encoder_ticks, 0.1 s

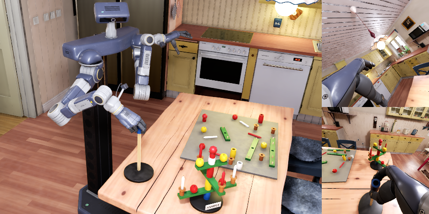R joints 75 67 -57 95 82 -77 24, 511 -331 258, 6 49 -87, 100 -9 2, 22, tips 15 28 124, 23 64 125, 7 67 125, -10 43 56, -22 42 51. L joints -49 65 9 131 -104 -81 -14, 338 299 479, 38 66 -64, -33 -55 -77, 96, tips 15 12 123, 21 -106 124, 4 -106 125, -13 -107 122, -28 -104 102. Torso joints 699. Base. Camera 1332 -1363 1063, -50 73 -46, 81 58 4
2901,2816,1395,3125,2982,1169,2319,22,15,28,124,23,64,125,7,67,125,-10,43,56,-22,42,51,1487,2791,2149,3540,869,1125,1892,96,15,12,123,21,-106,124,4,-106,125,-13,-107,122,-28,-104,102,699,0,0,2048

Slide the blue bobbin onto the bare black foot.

2907,2789,1381,3129,2964,1181,2305,7,16,46,119,22,57,123,6,57,122,-11,42,56,-21,41,51,1487,2791,2149,3540,870,1125,1892,96,15,12,123,21,-106,124,4,-106,125,-13,-107,122,-28,-104,102,699,0,0,2048
